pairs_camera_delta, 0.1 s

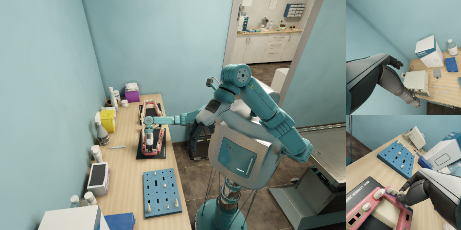R -163 260 1391, 0 81 59, 1 59 -81, 1, tips 16 35 124, 16 57 126, 7 44 68. L 96 76 604, -5 84 54, 68 -37 63, 96, tips 15 12 123, 21 -106 124, 4 -106 125. Base. Camera 1108, -1 -81 -58

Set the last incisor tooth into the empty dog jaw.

R: position x=+0 y=+5 z=+4 rotation rx=+0.0 ry=+0.0 rz=+0.0 grip=-1 thumb thumb_x=+0 thumb_y=+6 thumb_z=-2 index index_x=+1 index_y=-6 index_z=-2 middle middle_x=+0 middle_y=+0 middle_z=+0 | L: position x=+0 y=+0 z=+0 | base forward=+0 left=+0 turn_left=+0.0
